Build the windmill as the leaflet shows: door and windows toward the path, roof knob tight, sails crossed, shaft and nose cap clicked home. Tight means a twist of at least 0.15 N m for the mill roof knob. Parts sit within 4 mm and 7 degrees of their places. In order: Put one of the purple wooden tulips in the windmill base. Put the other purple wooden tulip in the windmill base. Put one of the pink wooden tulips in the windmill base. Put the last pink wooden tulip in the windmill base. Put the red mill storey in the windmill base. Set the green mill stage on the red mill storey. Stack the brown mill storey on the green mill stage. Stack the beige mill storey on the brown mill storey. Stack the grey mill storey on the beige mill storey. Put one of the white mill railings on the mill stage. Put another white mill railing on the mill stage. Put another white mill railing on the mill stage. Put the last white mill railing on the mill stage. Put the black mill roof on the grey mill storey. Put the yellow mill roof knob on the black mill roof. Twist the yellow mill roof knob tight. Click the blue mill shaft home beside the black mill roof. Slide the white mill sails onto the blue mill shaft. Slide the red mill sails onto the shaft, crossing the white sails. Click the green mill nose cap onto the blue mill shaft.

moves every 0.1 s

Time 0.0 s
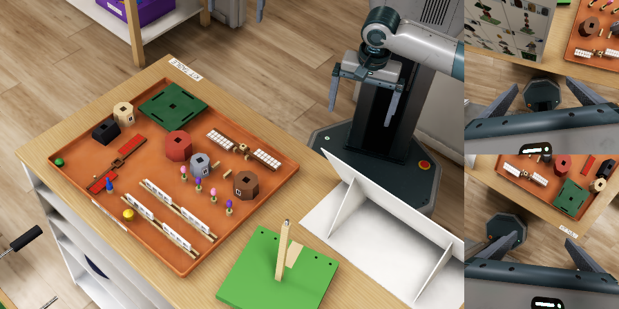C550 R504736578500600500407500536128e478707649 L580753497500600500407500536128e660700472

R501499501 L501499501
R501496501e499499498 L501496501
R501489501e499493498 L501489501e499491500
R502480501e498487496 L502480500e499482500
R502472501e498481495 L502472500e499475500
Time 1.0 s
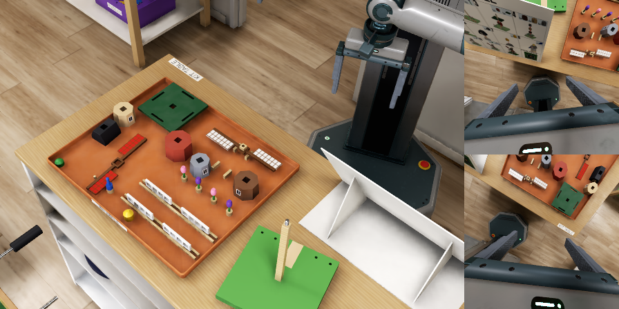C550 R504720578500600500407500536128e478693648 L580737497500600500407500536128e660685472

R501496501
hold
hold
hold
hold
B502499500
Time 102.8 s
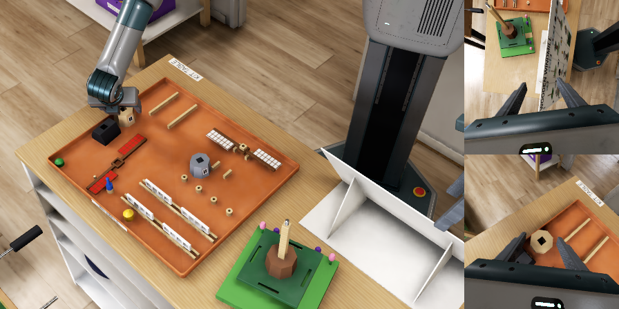C550 R422800549500585553600500501082e462700576 L606730411481598511549500587080e696684435

R502501501
hold
R501499501500500501460
R501498501500500501460
R501498501500500500460
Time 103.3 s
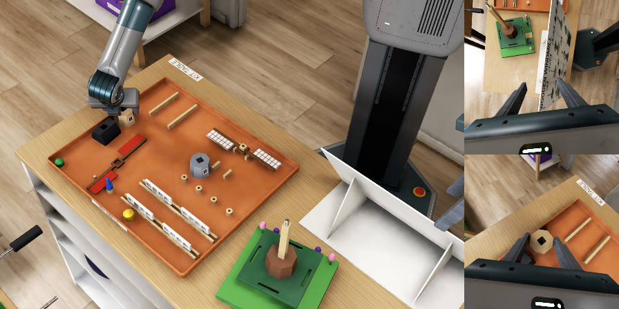C550 R422801549499585553600500501058e462700576 L606730411481598511549500587080e696684435

R501498500500500500460
R501498500500500500490
R502498500500500500490
R502498501500500500490
hold
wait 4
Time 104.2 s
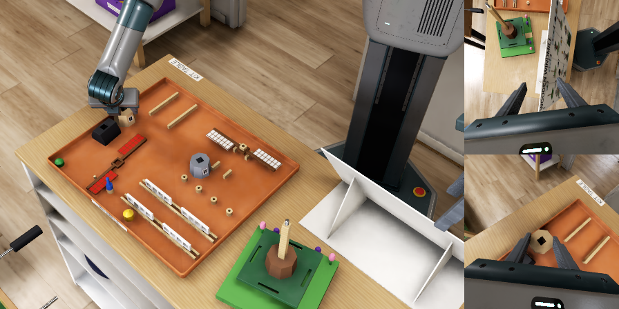C550 R422801549500585553600500501058e462700576 L606730411481598511549500587080e696684435

R504490497
R508481492499499500500
R516472482498496500500
R523468474498493499500
R531465463496487497500
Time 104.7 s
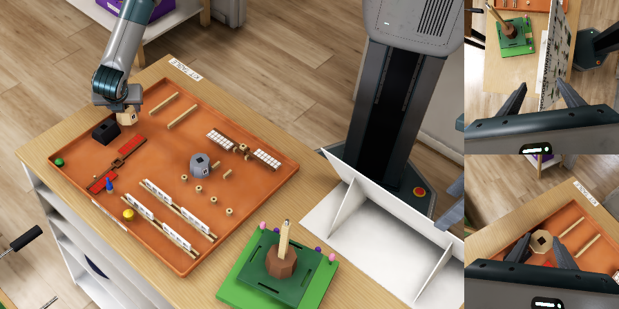C550 R426793544497586551600500505058e461696578 L606730411481598511549500587080e696684435

R537463455495482496500e501482491
R541462449494479496500e502479488
R543462446494477496500
R544464446494477496500
R545465445495476497500
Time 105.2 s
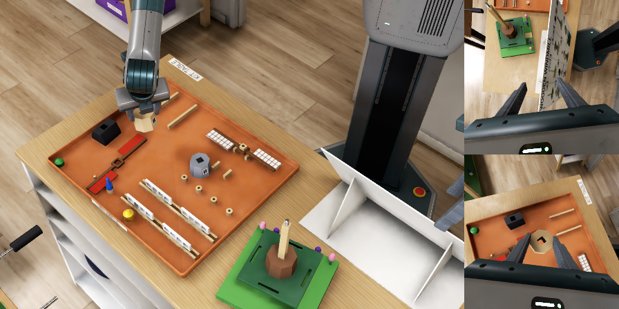C550 R443777521487590541593497536058e462688574 L606730411481598511549500587080e696684435

R545465445495476497500
R545465445495476498500
R544465445496476499500e510480463
R545466444496476500500e513478458
R545466444497476500500e516478454
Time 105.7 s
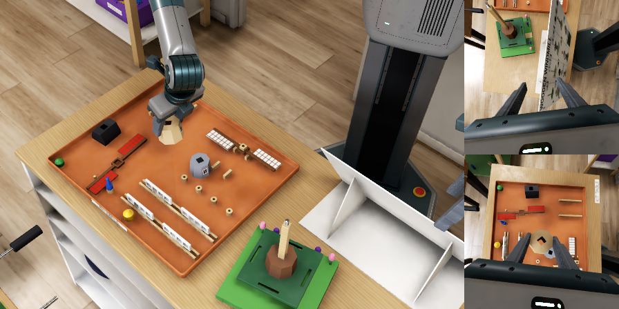C550 R460764499477593529576498565058e465680560 L606730411481598511549500587080e696684434

R546466444497476500500e518480454
R545466444498476501500e521480453
R545466444498475502500e524480453
R545467444498475503500e527481452
R545467444498476504500e530481452
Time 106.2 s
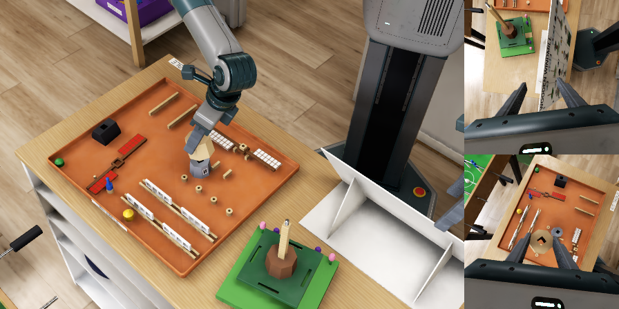C550 R482748471466593514543502590058e474670540 L606730411481598511549500587080e696684434

R546467444499476504500e533481453
R546468444500476505500
R546468444500476506500
R546468443500476506500
R546468443500476507500
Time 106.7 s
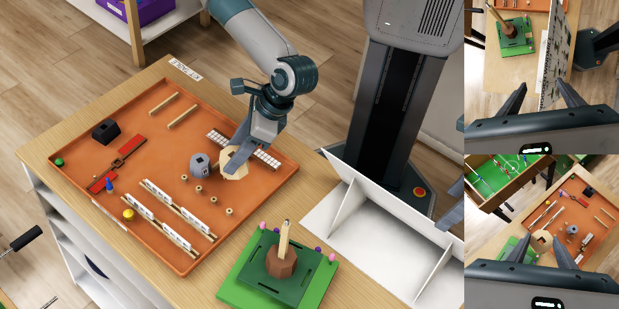C550 R502734445456590500507503600058e490662520 L606730411481598511549500587080e696684435

R545470444501476507500
R543473448501478507500
R539476452501481507500
R534482458500487505500
R529487465500492503500
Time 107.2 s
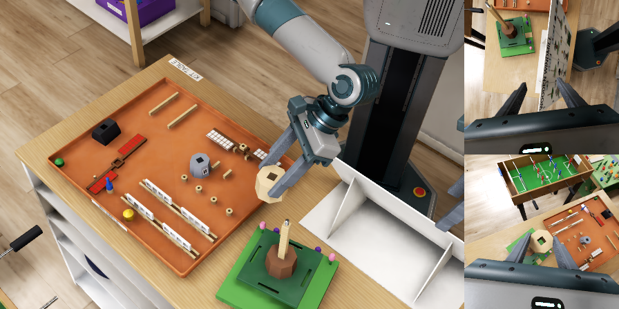C550 R520723422449585488476500597058e510657504 L606730411481598511549500587080e696684435

R523494473
R518499480499498501500
R511504488
R505505495
R501506500
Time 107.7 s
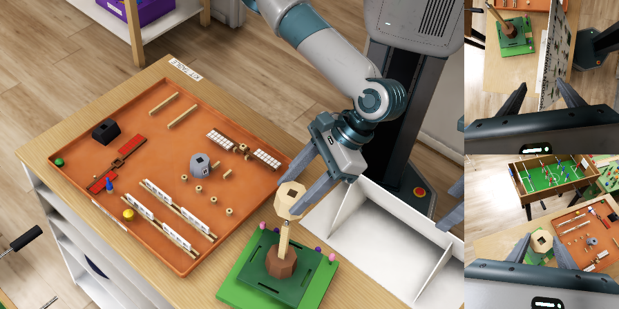C550 R528723413449585486473500596058e520659497 L606730411481598511549500587080e696684435

R500506502
hold
hold
hold
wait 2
R499499502
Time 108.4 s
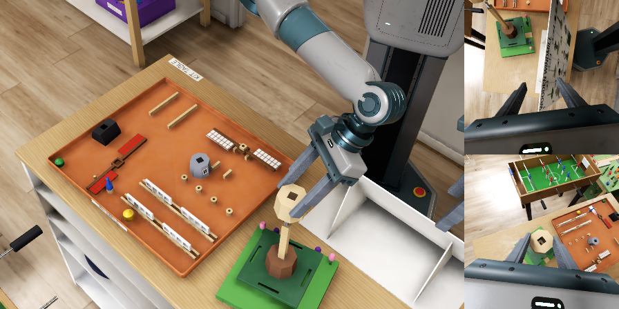C550 R528725413449585485473500596058e520660497 L606730411481598511549500587080e696684435

R498499503
hold
hold
R499499502
hold
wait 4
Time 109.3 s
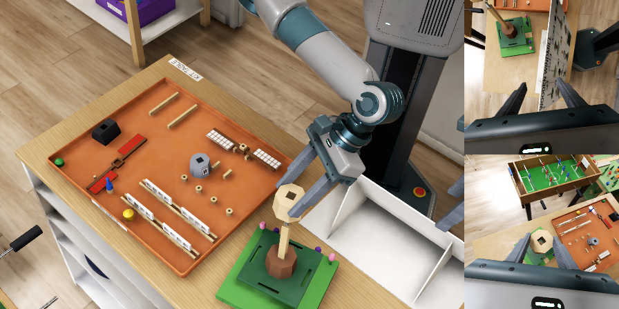C550 R527725413449585485473500596058e519660497 L606730411481598511549500587080e696684435

R500508501
R499517501
R499524501
R498524501e501512495
R499521501
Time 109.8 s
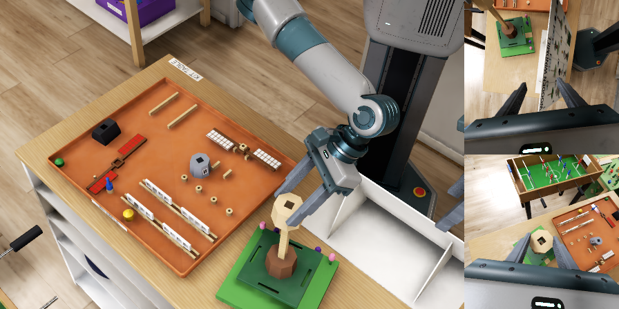C550 R527733413448584486473500596058e518664496 L606730411481598511549500587080e696684435

R500517501
R500513502
R500509502
R499506502
R500504501
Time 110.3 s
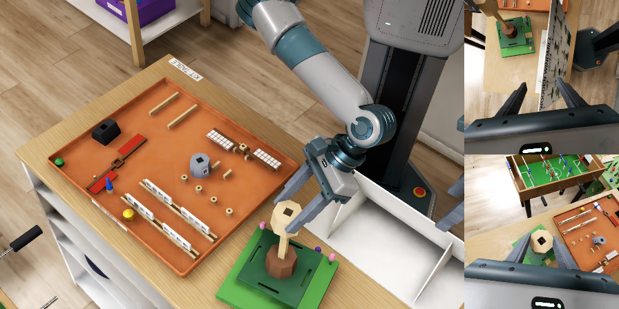C550 R527739413449584485473500596058e518666495 L606730411481598511549500587080e696684435

R500505501
R500506502
hold
hold
hold
hold
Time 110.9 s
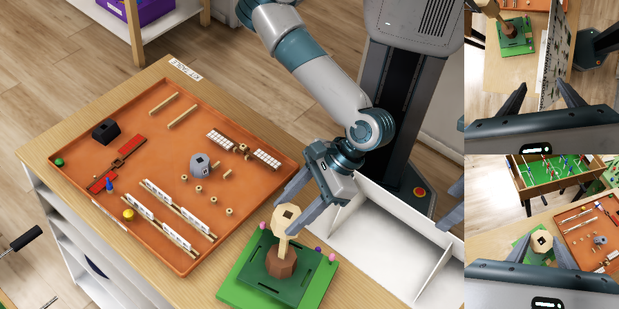C550 R527741413449585485473500596058e518667495 L606730411481598511549500587080e696684435

R500510501
R499521501
R499534502
R499539501
R500543502
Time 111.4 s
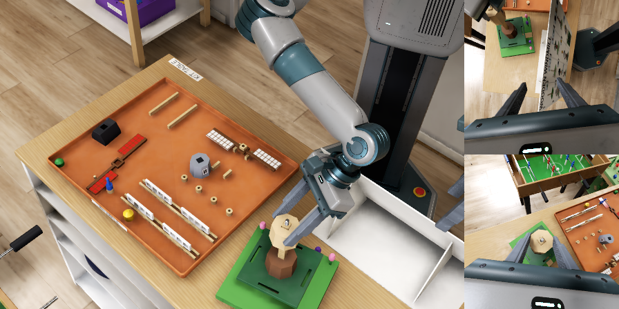C550 R527753413449585486473500596058e518673494 L606730411481598511549500587080e696684435

R500542502
R500537502
R499530502
R499522501
R500516502
